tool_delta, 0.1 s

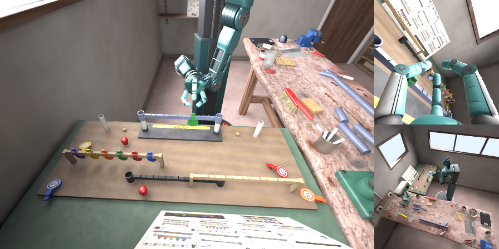R 29 413 545, -6 6 -100, -86 -50 2, 26, tips 0 -22 152, 18 11 152, -19 11 152. Base. Camera 612, 0 71 71, 100 -1 0

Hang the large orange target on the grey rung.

R500500500500500500501t500500500i500501500m500500500 B505500500
